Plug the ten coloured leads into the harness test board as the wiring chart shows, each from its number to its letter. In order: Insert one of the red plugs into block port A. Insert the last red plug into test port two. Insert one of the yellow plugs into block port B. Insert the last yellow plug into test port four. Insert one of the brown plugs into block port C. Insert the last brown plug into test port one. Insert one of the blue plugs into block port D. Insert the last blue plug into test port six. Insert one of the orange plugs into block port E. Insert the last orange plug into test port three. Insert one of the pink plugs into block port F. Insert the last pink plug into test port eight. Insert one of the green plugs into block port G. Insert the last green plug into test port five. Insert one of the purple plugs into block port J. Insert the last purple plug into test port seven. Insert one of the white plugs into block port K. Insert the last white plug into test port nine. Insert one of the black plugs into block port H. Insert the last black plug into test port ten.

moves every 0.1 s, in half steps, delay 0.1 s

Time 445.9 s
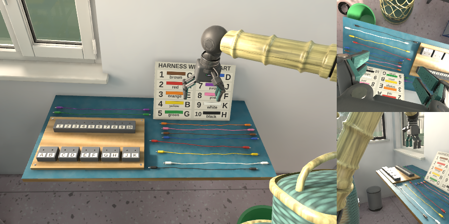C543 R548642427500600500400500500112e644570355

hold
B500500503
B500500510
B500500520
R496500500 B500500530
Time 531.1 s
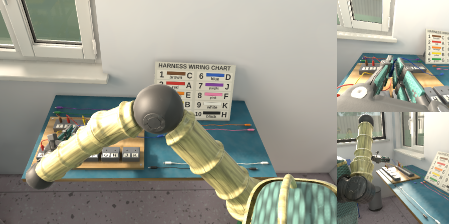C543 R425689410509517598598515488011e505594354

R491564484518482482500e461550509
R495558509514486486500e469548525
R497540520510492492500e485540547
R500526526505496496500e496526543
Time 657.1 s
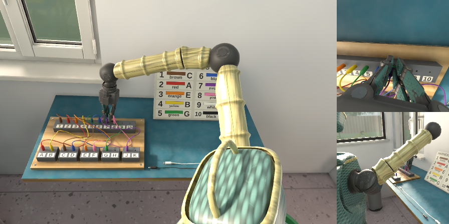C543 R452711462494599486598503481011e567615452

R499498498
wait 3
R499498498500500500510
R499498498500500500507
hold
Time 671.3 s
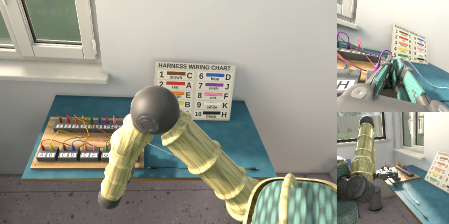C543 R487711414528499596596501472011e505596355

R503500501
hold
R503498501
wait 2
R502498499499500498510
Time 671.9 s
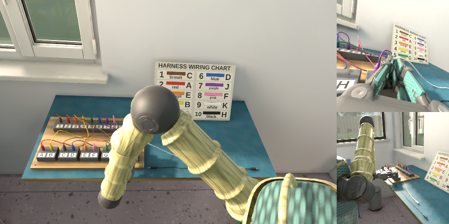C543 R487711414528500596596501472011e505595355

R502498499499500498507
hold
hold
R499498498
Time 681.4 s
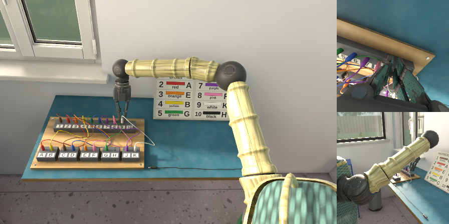C543 R468711463502594465599502511011e575627442

R500518500
R500520500
R500520500
R500520500
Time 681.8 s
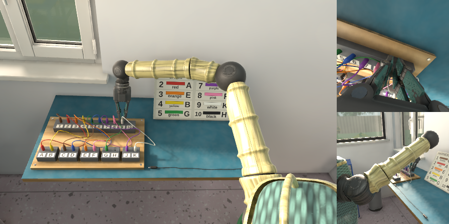C543 R468712463502593465599502511011e575628443

R500522500
R498502501500500500500
R500500500502500499500
hold
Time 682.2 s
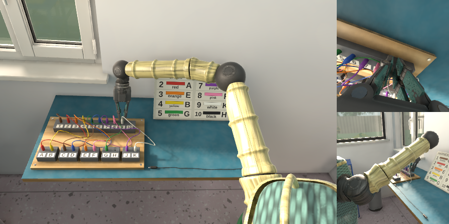C543 R468713464502593463599502511011e575628443

hold
hold
hold
R499500498503500501500
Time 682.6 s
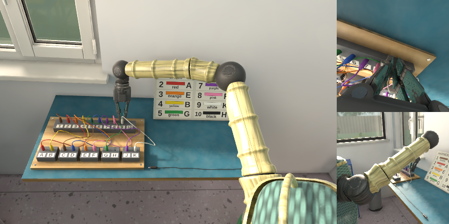C543 R468713464502593465599502511011e575628443

R499498498
hold
R500496500
hold
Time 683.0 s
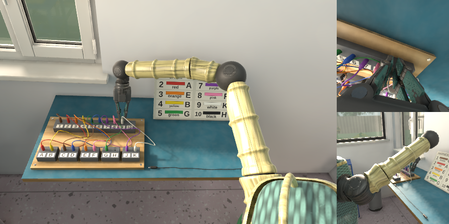C543 R468712464502594465599502511011e576627442

hold
R499498498
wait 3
R499498498500500500510
R499498498500500500507
hold
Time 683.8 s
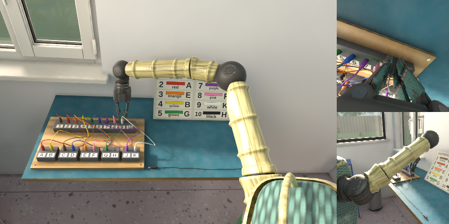C543 R468712463502594466599502511020e576627442

hold
R500498500
R501490502
R502474504502504499500
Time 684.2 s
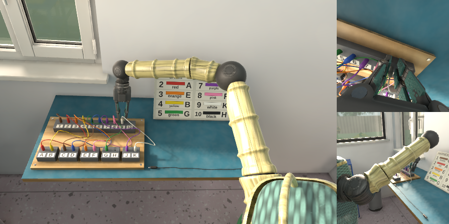C543 R468712464502594466599502511018e576627442

R504456505501510497500
R507440501503518497500
R515426494505526496500
R526418479506536493514
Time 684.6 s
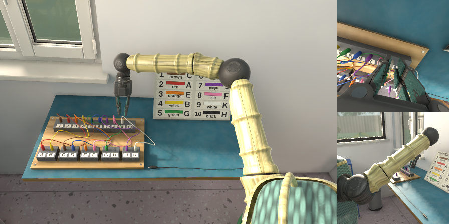C543 R469702464500594467600500501018e578623441

R539424458508544493500
R550438437509548490500e580436468
R563458416509550490500
R571476404507550491500
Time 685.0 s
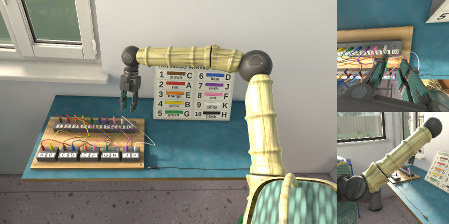C543 R478687454495596474595496468032e591610435

R577488391507552491500
R577494387507550491500
R578498384509550490500
R575504388509552490500e561436426
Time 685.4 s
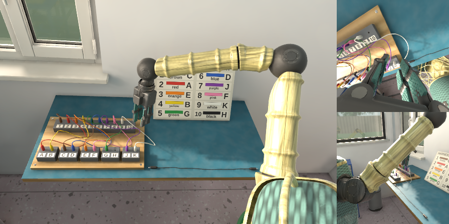C543 R495685431492598483575494434032e611596424

R566518398506552489500
R555538413506552489500
R543562431506552489500
R531580444507548491500
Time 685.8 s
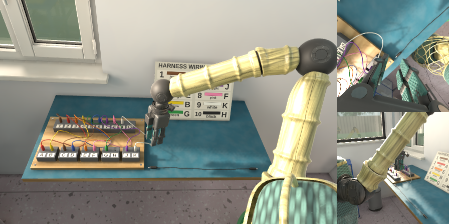C543 R509691411494599492543495410032e620582408

R517592463507544491500
R508592477506538493500e406468469
R505582485504530494500e415482481
R505560491503520497500e432490487
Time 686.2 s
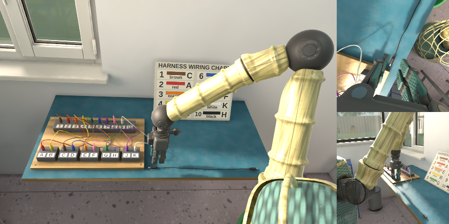C543 R512710404498600498513498401032e604572397

R502538495502510499500e456496492
R499520498502504499500e475498497
R499508498
hold
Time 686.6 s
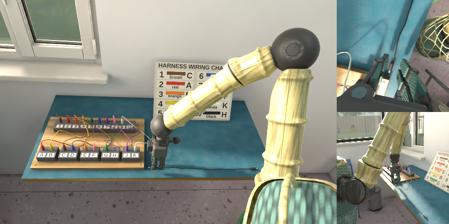C543 R513718403500600500505500400032e593570394

hold
hold
R501506502500502500486
R501514502
R500522500
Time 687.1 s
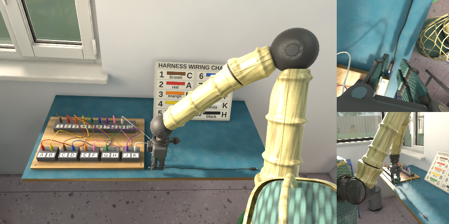C543 R513718403500600500505500400029e593571394

R500528500
R500524500
R500516500500502500500
hold
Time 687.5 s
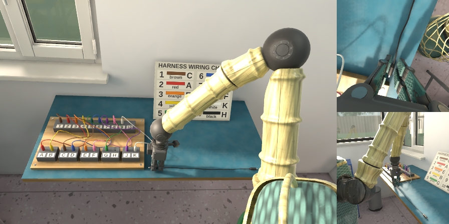C543 R513724403500600500505500400018e588572396

hold
R499498498500500500482
hold
hold
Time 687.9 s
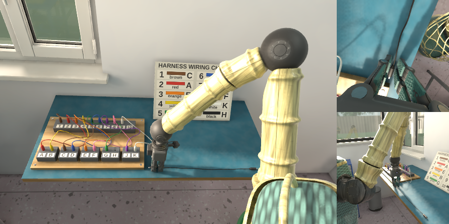C543 R513724403500600500504500400016e587572396

R500500500
hold
hold
R498494501
R497486499502498499500
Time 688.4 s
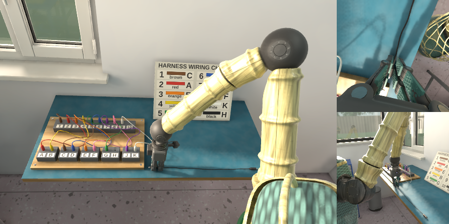C543 R513724403500600500504500400011e587572396

R494476500506494493500
R487470501511490485500
R477464503517484478500
R470458506521480472500e428478439
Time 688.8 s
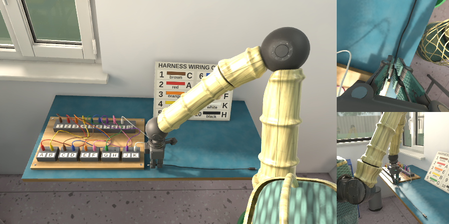C543 R511719404507600506510505401011e585569391

R465456505525476466500e408480427
R459458506530472462500e389486411
R452462504533470459500e379494402
R450466503532470457500
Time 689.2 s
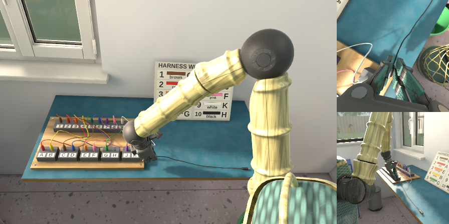C543 R503710405528592528531519407011e566565375

R448472504532468457500
R447478502533468459500
R444484501535468458500
R444490499535468458500e393546433
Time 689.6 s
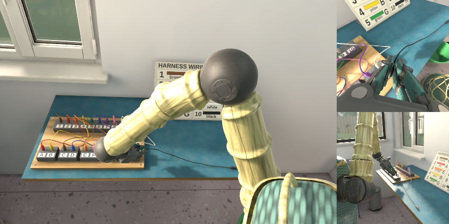C543 R492704406544570557558526423011e541568354

R442494500533468459500e416552489
R442498502531470459500e429556527
R444500499533470459500e432562540
R443500497533468459500e429562522
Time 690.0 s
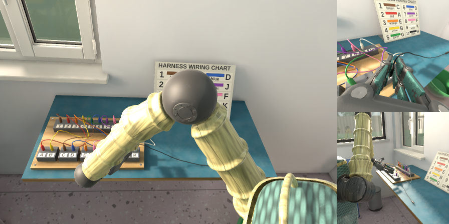C543 R479702405545539580581520444011e522578349

R446504500532470461500e433562516
R453506506527474465500e441556502
R464510517521478472500e452546487
R475508523518484480500e462534481
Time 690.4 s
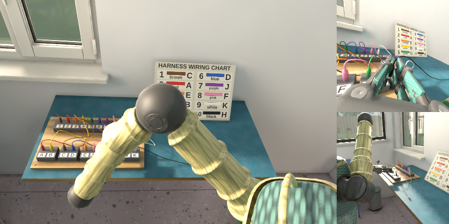C543 R468703406534510593594505465011e508591352

R485508526510490487500
R492506527504494494500
R497504525
R500502515
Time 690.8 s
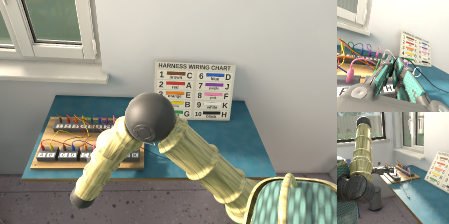C543 R465705411528500596596500472011e502597350

R501500508
hold
hold
hold
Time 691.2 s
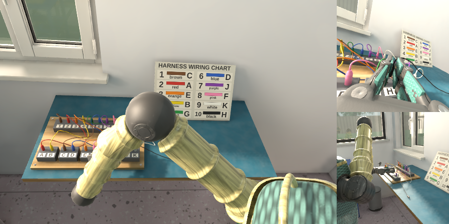C543 R465705412528501596596500472011e502597351

hold
R500502500e499504507
R499506498503500501500e497510519
R499510498504500500500e496514527
R500512500504500500500e497516529
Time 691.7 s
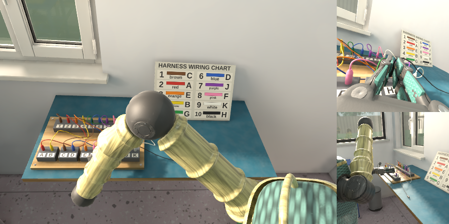C543 R465705412528500596596500472011e502598353

R502512499e497514525
R502510499e495510515
R500510500
R500510500
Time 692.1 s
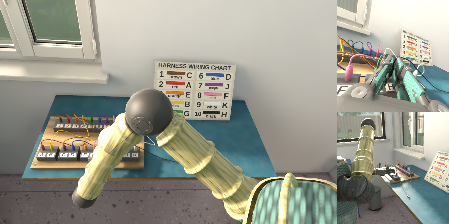C543 R465708412528498596596501472011e501600358

R500510500
R500510500
R500510500
R500512500498500501500
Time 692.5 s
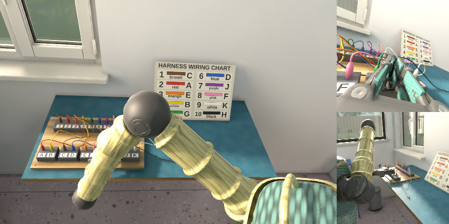C543 R465709412528498596596501472011e500602358

R501514502
R501516502
R500516500
R500516500
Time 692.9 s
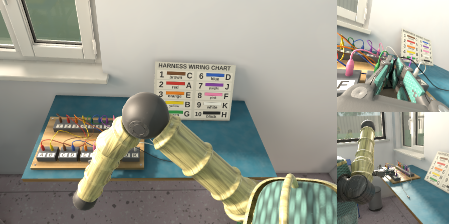C543 R465711412528497596596502472011e499603358

R498502501500500500500
R501500502
R501500502496500502500
hold
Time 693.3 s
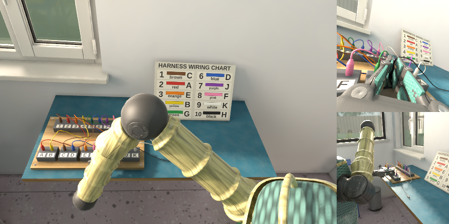C543 R465711412528497596596502472011e499603357

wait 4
R500500500
R500498500
hold
hold
R500498500500500500510
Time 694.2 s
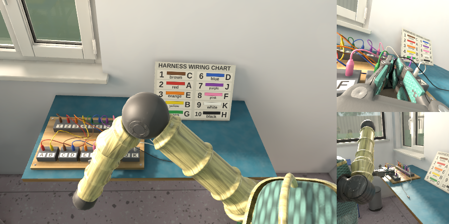C543 R465711412528498596596501472011e499603357

R500498500500500500507
hold
hold
R499498498
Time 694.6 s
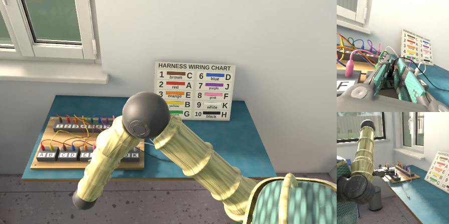C543 R465710412528498596596502472018e499602357

R500494494
R497486488498504501500
R498468486497510503500
R501452487494516507500e527468504
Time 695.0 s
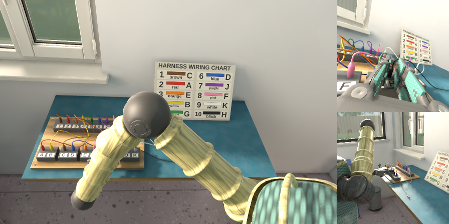C543 R464708411530499595595502470018e500601356

R510438487494524511500e540460514
R524430490491534515514e549456519
R548432496487542516500e555450514
R569442500486548519500e556444495
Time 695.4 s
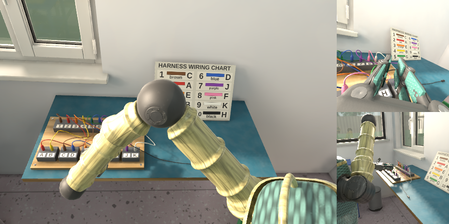C543 R467697408545507589589507454018e508593359

R593462501486550519500
R608478500486550519500e566454519
R622490502485550521500e567452510
R628494502485552521500e575454521
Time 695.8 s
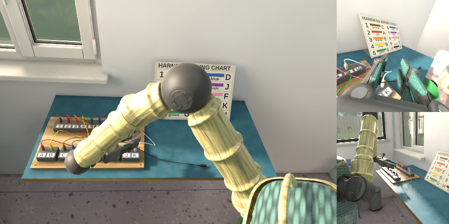C543 R489688409573526563563511423032e522582361

R629496499484552519500e590460548
R628502502484552519500e605464563
R630506501485550521500e612468565
R627512498486548519500e612476563
